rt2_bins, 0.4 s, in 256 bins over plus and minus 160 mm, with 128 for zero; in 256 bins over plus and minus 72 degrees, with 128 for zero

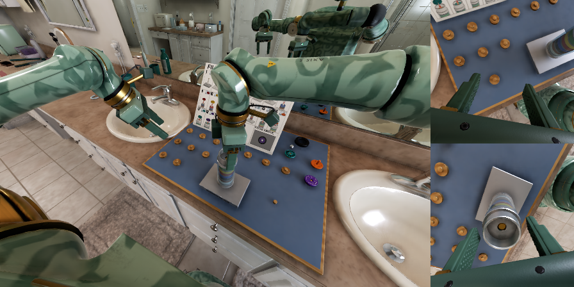R 414 112 181, 0 0 -100, -88 -48 0, 70. L 408 333 207, 35 -32 -88, -66 -75 1, 64. Base. Camera 158 34 492, 64 29 -71, 42 -91 0

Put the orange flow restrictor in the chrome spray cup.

0 128 128 137 128 128 128 93 128 128 128 128 128 128 107 128 128 128
